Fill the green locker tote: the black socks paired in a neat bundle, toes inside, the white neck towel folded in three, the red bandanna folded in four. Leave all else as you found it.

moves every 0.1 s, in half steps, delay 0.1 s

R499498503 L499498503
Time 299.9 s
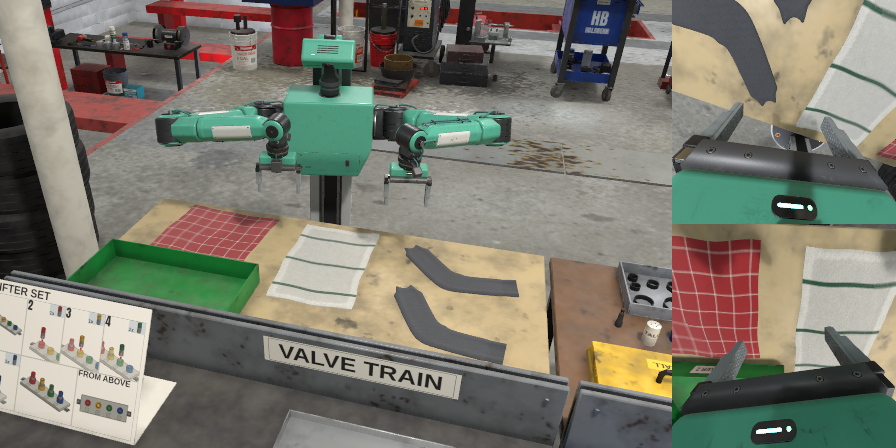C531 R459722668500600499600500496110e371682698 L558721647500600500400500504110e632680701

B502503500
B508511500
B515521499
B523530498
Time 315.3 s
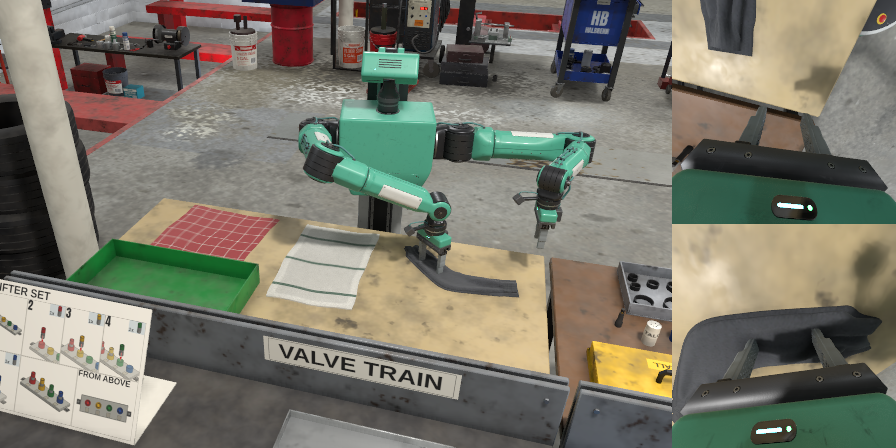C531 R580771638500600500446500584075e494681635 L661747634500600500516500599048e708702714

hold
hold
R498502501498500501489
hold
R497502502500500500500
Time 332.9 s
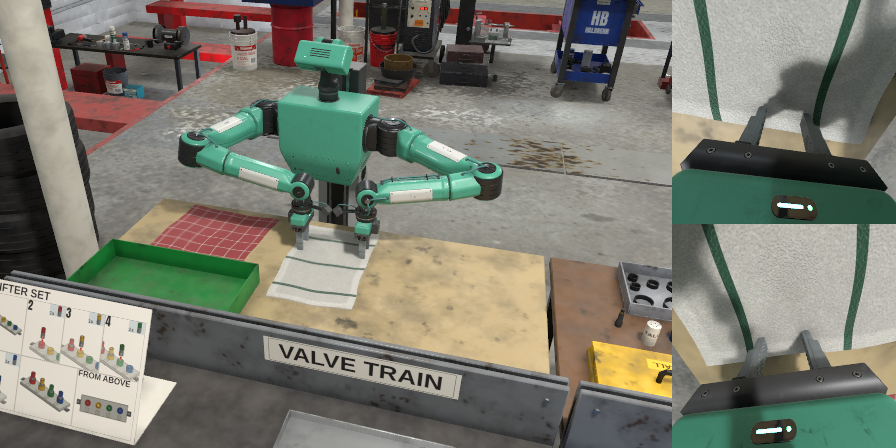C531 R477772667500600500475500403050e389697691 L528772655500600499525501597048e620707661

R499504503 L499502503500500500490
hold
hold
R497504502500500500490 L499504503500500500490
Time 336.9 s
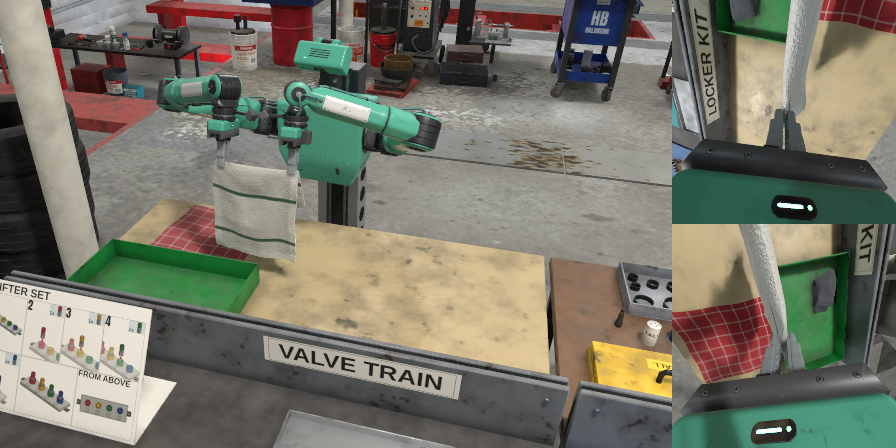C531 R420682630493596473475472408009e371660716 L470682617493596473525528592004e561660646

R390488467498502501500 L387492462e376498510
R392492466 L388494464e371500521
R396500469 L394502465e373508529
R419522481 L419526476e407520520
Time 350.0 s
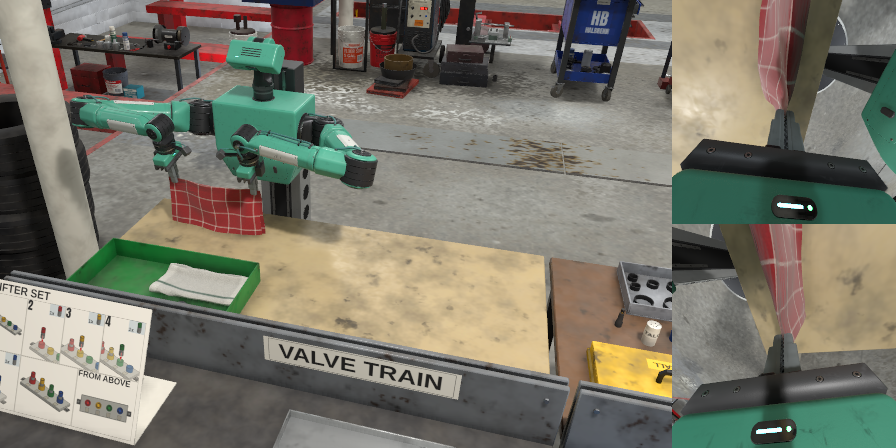C531 R367732707506597523470523407002e285686744 L437732687505597523529476593002e520689642

R523476579522498494500 L524478584521498492500
R518490562519498493500e500496507 L519490568521498492500
R505518513513498495500 L506518518514500496500
R492544463 L490544464
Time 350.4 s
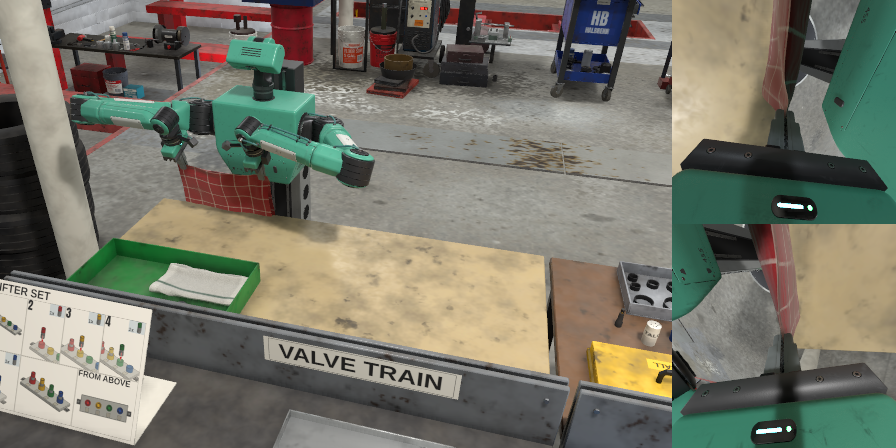C531 R371728722510593536473538411002e284684746 L441729703510592537527462588002e518688642

R484550437503500501500 L483552436e513534499
R480546431 L482546430
R481540432 L482538430
R481536432500500500500 L481536432500500500500
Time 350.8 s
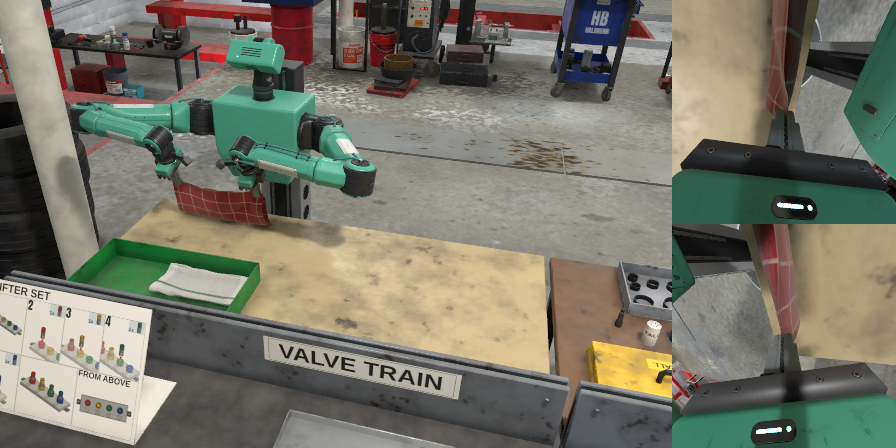C531 R367739708510592539473540412002e285690741 L437739688510592539527460588002e520696641

R482542434502500499500 L483542436502500499500
R483552440504500500500e511524468 L485550439504500500500
R486556445506500499500e513524467 L484556445506500499500
R486558448506500499500e516526465 L486560448506500499500
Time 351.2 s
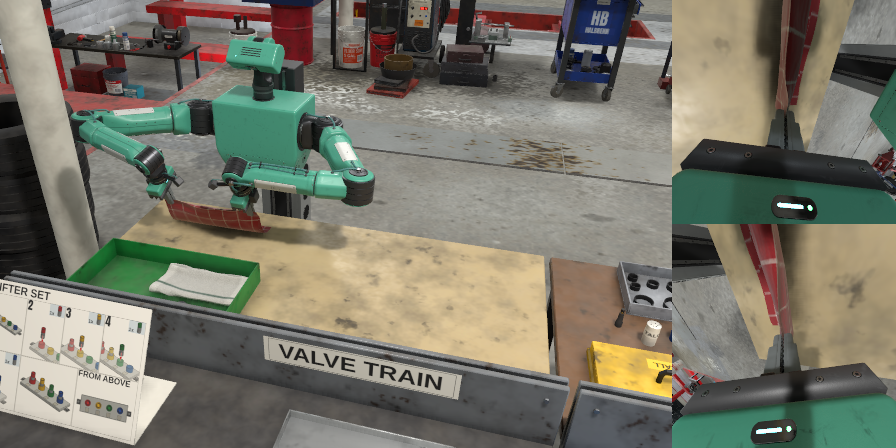C531 R363749693511590542474543414002e288695734 L433750674511590542527457586002e520703641

R486558453506500499500e518530464 L488558452506500499500
R487556454506500499500e520528463 L489554453506498499500
R490550459506500499500 L488548460506500499500
R491540466505500497500 L490542467506500499500
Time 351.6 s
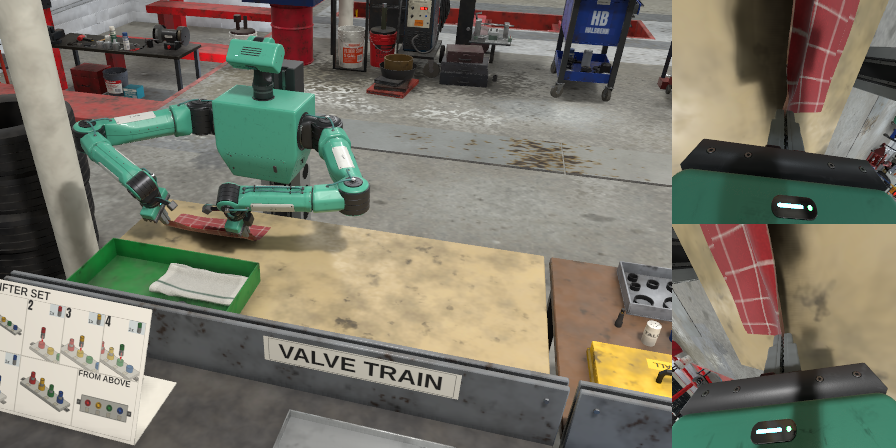C531 R360762682512587547474549417002e291701727 L430763663512587547526451584002e517710641

R492534470505500497500 L491536468505500497500
R493530472504500500500 L493532472503500498500
R497518483 L495518484502500499500
R501504497500500500500
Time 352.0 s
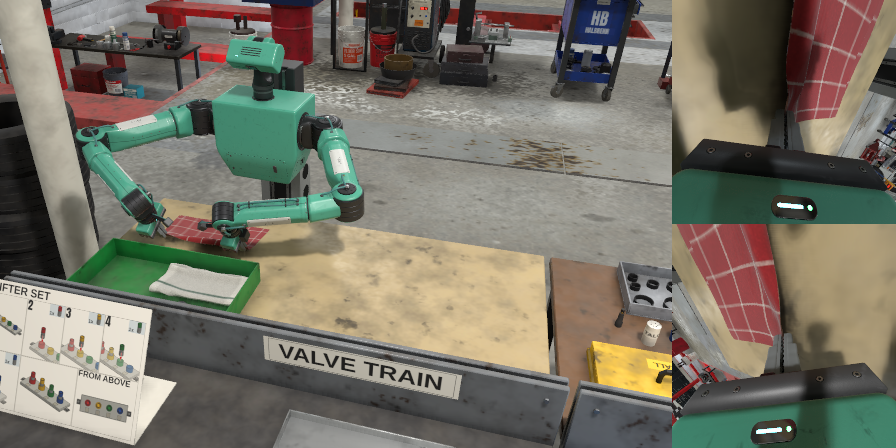C531 R358770675513585551475553419002e295706721 L428771656514585551525448581002e513715641

hold
hold
hold
R500498500500500500522 L502496499501500502522
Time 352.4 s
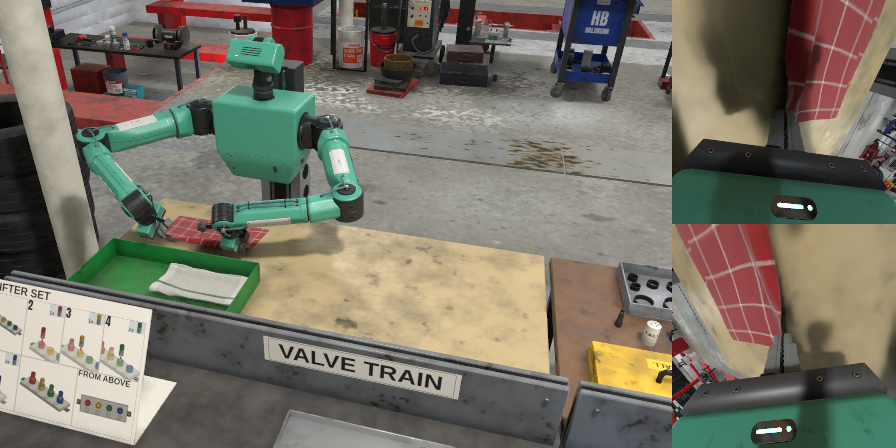C531 R358770675514585551475552419002e295706721 L428771656514585550525448581002e512716641

R500492500500502500530 L502492499500498500530
R501476497500506504500 L501478497500492496500
R499462491502514511515 L498460497497486490517e492472495
R507438484501530518500 L490436499491472484500e494452494
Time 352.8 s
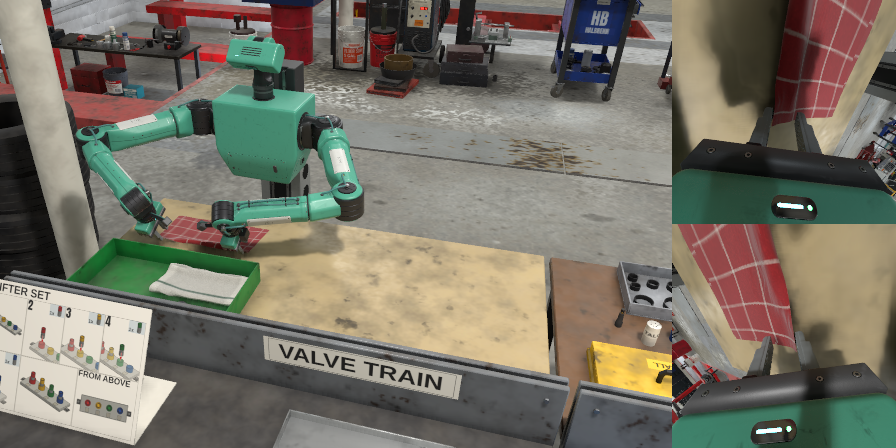C531 R358766674513585551471552420041e295705721 L428767655513585551520447582041e513715641

R517422481497544527503 L483422510485456479503e490440494
R536434486492554533500e514442485 L473434537476444475500e483444494
R553458487486560536500e518448483 L464456561471438475500e472444496
R561474489484562535500 L459474575469434479500e464446498
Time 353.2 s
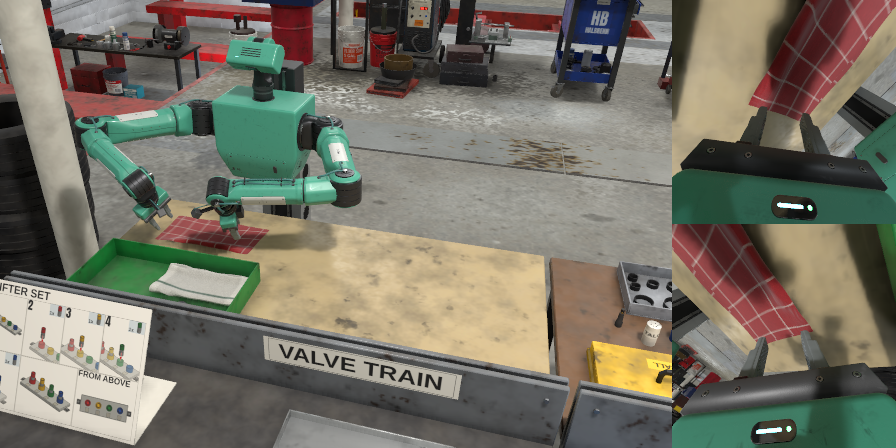C531 R363753671512590542435539435047e297695719 L423753660511590543481460590047e510703639

R566482489480564533500 L457482581467432483500
R568486490477566528500 L457484584467430487500
R568486490475566524500 L457486584468430489500
R568486490475568521500 L455486585470428492500
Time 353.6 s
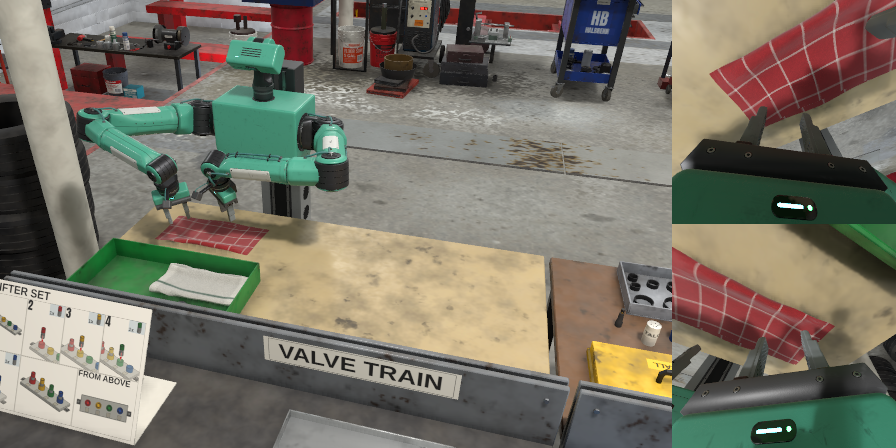C531 R378749668506597523405513472047e302686714 L413749678506597523434487574047e501690639

R567486491475568517500 L455486582471430498500
R558488492478560513500 L464488572476438503500e422436525
R547488493480550509500 L470490559481448504500
R528492497489528504500 L484494532489470502500
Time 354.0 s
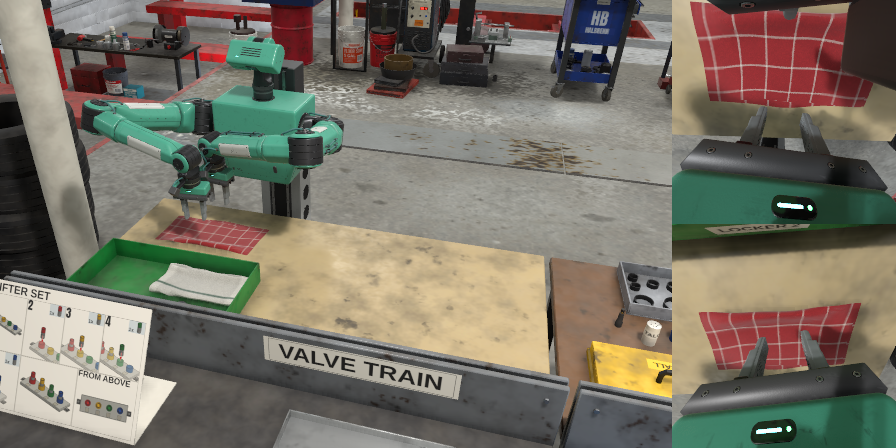C531 R391747666500600503402500518047e310677709 L404747694500600503406499535047e482675644

L497496511
R502500499 L500498500501498502500
hold
R501502502 L502502503498500501500
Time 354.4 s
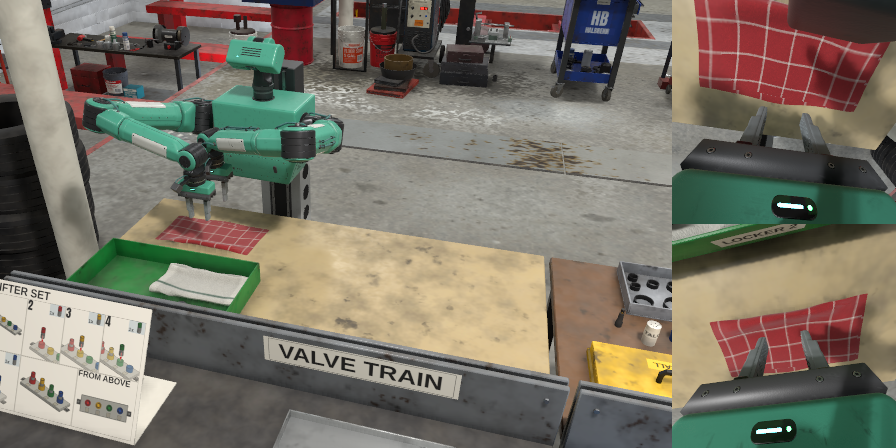C531 R393746665500600500403500526047e312675707 L402746697500600501403499526047e476671646

R502522503 L502524508490498503500
R503548505 L503548510483498503500
R503566505e502530487 L503564512480498505500
R500572504499500498500e500536488 L504572514478498506500
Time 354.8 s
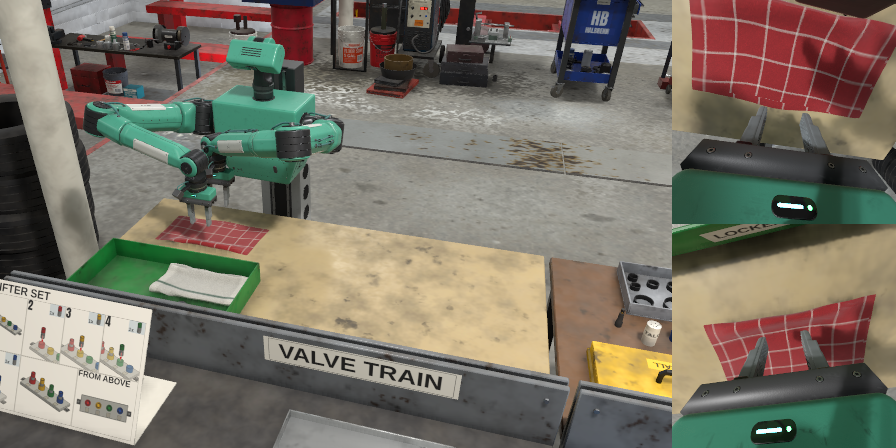C531 R394754666500600500403500526047e312678706 L402754698498600492403500525047e473671647

R502566503e500538488 L504566511482498506500
R502556503e503532489 L502556508490498503500
R501550502 L502548503
R503542501 L503542501
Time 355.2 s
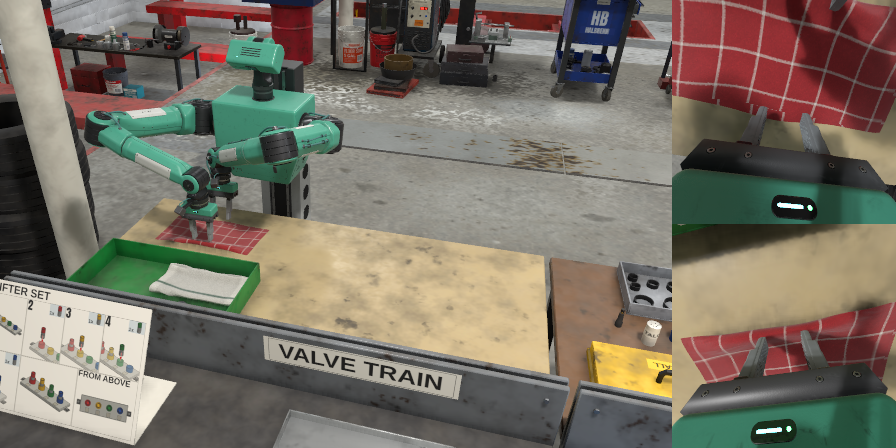C531 R394768666500600500403500526047e313685703 L402768700495598481403500523047e462675649

R503524501 L503526501
hold
R501504502
hold
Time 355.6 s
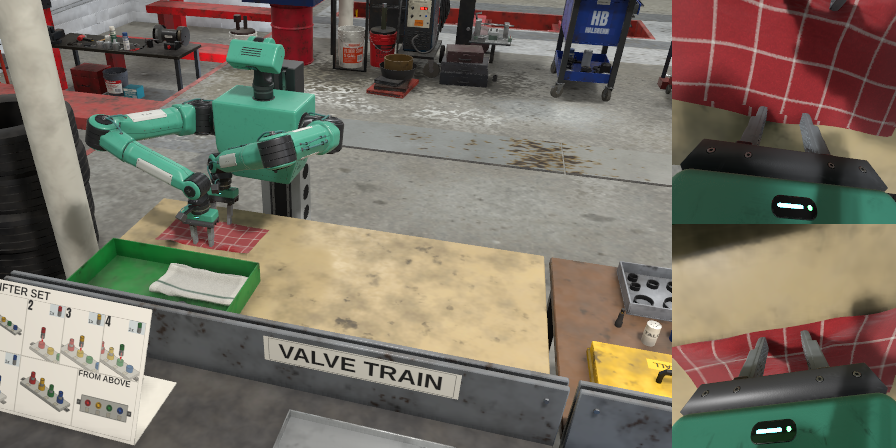C531 R394772666500600499403500526047e313688702 L403772700495598481403500523047e461678648

R501504502500500500490 L501504502500500500490
hold
hold
R501502502
R501502502502500499490 L503502501500500500490
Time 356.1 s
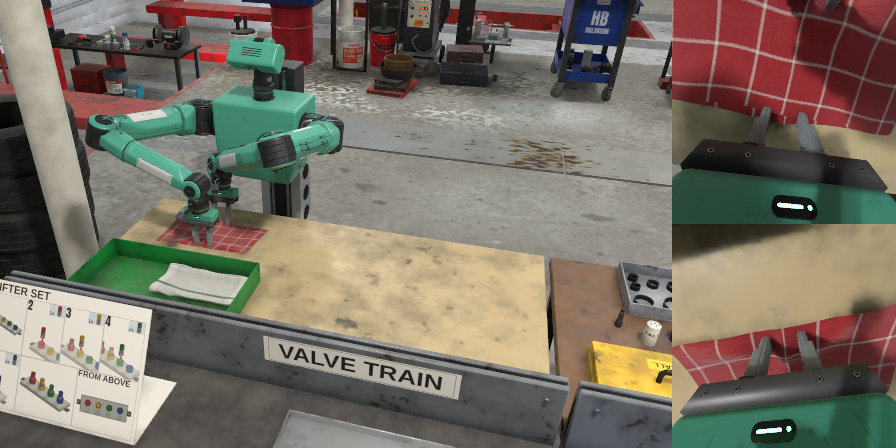C531 R394772666500600499403500526037e313688702 L402772700495598481403500523037e460678649

hold
R500504500500500500490 L502504499500500500490
R501504497
R501502497500500500491 L501502497500500500491
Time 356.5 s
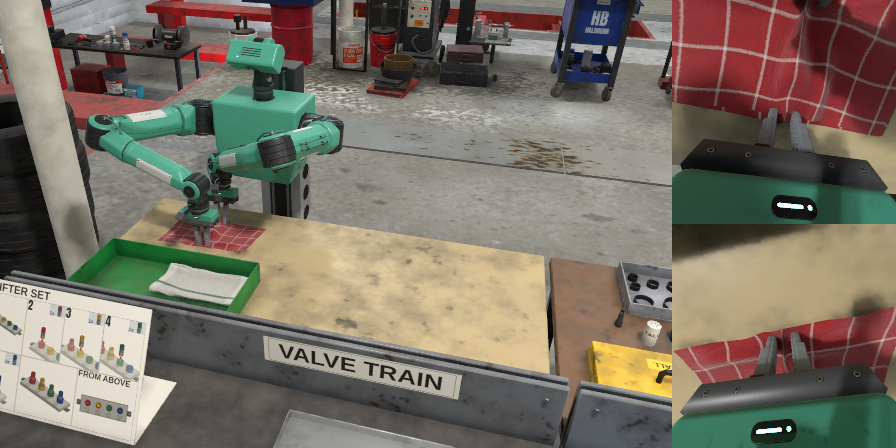C531 R394772666500600500403501526019e313688702 L402772700495598481403500523018e460678648

R501504497
R501504497500500500495 L501504497500500500495
R501502497500500500495 L501504497
R501502497
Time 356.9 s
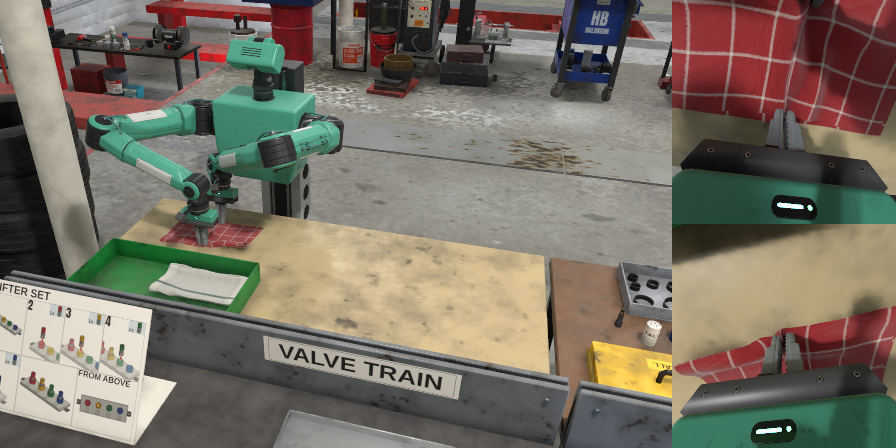C531 R393772666500600500403500526007e313688702 L402772699495598480403500523003e461678648

hold
L502504499
hold
hold
R498474497498500501500 L500474496
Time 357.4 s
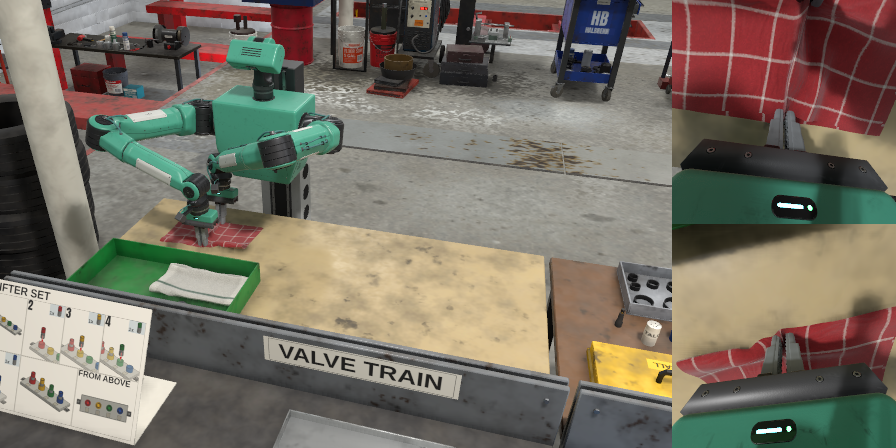C531 R393772665500600500403500526007e313688702 L402772699495598480403500523003e461678648

R493442492497500502500 L495444491
R491418493 L492422491
R492410495497500502495 L491414493
R489410490497500502500 L488412491498500501500e527448510
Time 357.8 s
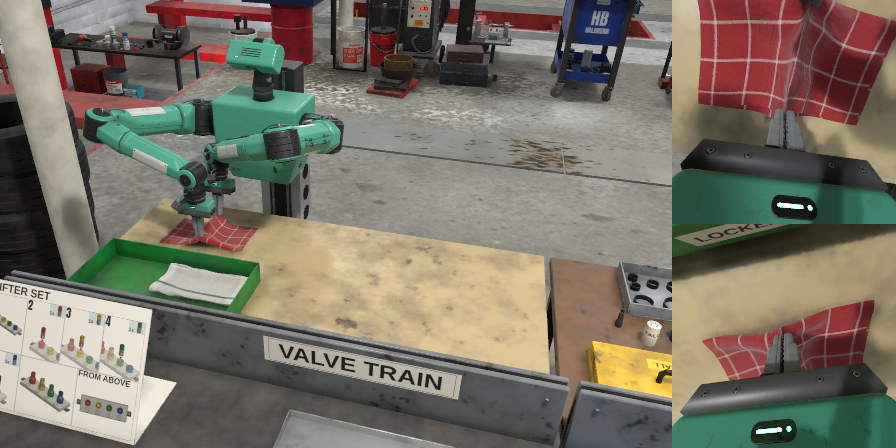C531 R392759664500600498403500526002e312683705 L401759697495598481403500523003e465672649

R484412484497500502500 L483414482497502502500
R472414477495500503500e494456525 L473416474496502505500
R462416467496502505500 L462416467496500505500
R451418457497502506500 L450420458495500508500
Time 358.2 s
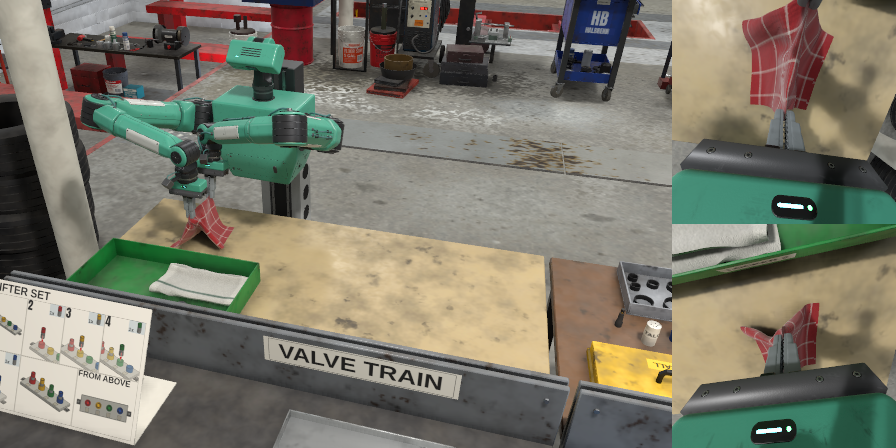C531 R386740659497600495404499526002e310673710 L395740692493597478403498524003e470662651

R440424449496500509500 L441426447492502510490
R433430442496500509500 L434432439492502510500
R431438438496500509500 L431440438493500511500e489488509
R428448433495500512500 L428448433493502511500e483494507
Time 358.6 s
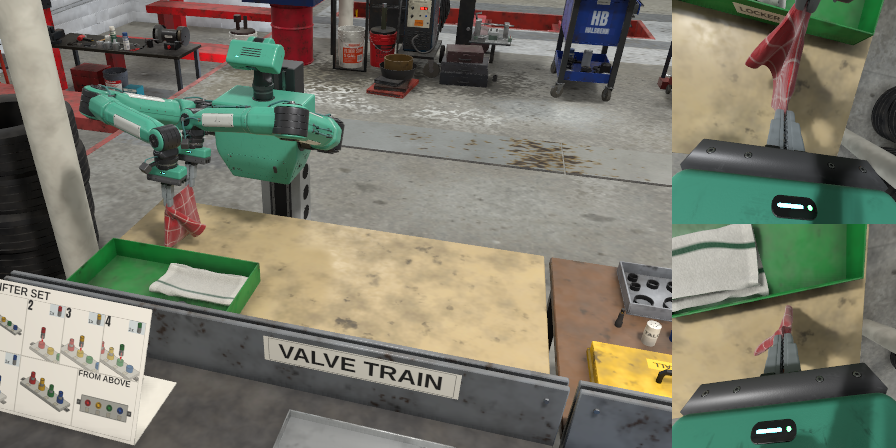C531 R373723647492599493404494527002e309667714 L382724680487596474403493525003e471657653

R426458430497502511500 L426458430493502511500e479506503
R424468426497502511500 L424470426495502512500e473516502
R422478423497500511500 L422478423495502512500
R422488423499500510500 L422488423495500512500
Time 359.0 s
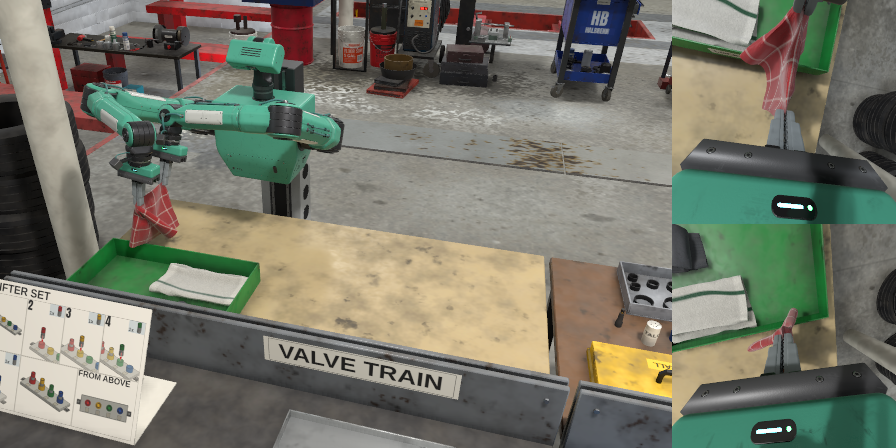C531 R356715631484598491405487528002e311664713 L365716664479593471405487527003e466657655

R424494422500500512500 L424494422497500511500
R425498421500500512500 L423500420497502511500e454534504
R425500421497500511500 L421502421497502511500e448536510
R425510428497500511500 L423510429497502511500e444544512
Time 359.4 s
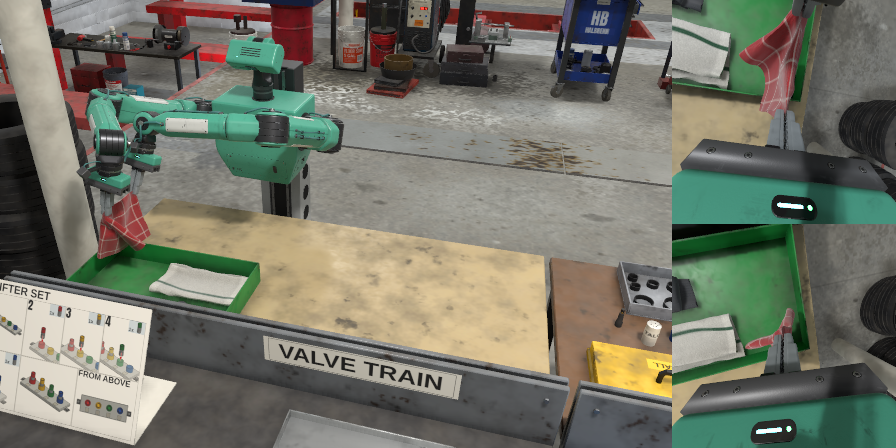C531 R338713613478597492406481528002e317667706 L347715645472591469406481528003e457664655

R426520437500500512500 L427522439497502511500e444546515
R439540459500500512500 L439540459497502511500e452550510
R458558483499500510500 L454558485499502510500e465552504
R476568498501500509500 L472568503501500509500
